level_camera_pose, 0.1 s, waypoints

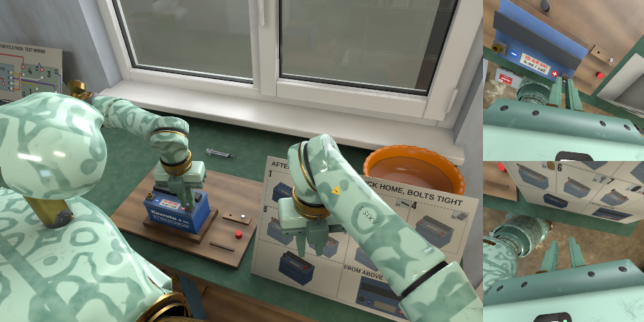R 85 544 367, 1 100 0, 100 -1 4, 21. L -184 629 577, 0 100 0, 99 0 -13, 9. Base. Camera 772, -5 66 75, 100 8 0
R521636342501600500600499504021 L454657394500600500599500487009 B500500500

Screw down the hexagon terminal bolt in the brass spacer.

R521636342500600501600500504021 L454657394500600500593500464000 B500500499
